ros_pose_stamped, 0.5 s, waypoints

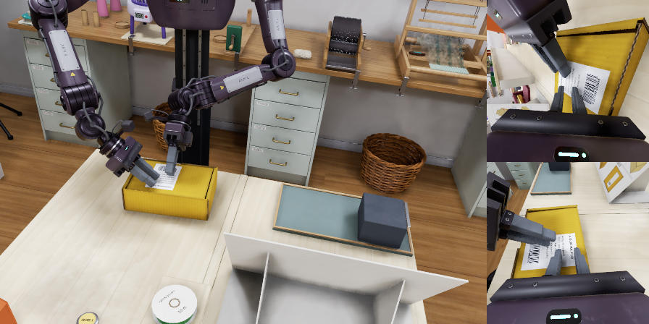R 605 -84 90, 17 74 -65, 98 -19 3, 24. L 572 -39 97, 74 -13 -65, -65 11 -76, 15. Base. Camera 1527 47 804, -81 10 -57, 7 99 8
right_pose: {position: {x: 0.6048, y: -0.0841, z: 0.0904}, orientation: {x: -0.696, y: -0.582, z: -0.333, w: 0.255}}
right_gripper: {position: 0.0238}
left_pose: {position: {x: 0.5720, y: -0.0395, z: 0.0966}, orientation: {x: -0.587, y: 0.695, z: -0.318, w: 0.267}}
left_gripper: {position: 0.0145}
base: {forward: 0.0000, left: 0.0000, turn_left: 0.000}

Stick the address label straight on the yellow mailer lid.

right_pose: {position: {x: 0.6007, y: -0.0864, z: 0.0769}, orientation: {x: -0.703, y: -0.583, z: -0.320, w: 0.251}}
left_pose: {position: {x: 0.5246, y: -0.0317, z: 0.0879}, orientation: {x: -0.588, y: 0.700, z: -0.310, w: 0.262}}
left_gripper: {position: 0.0166}
base: {forward: -0.0001, left: 0.0000, turn_left: 0.000}
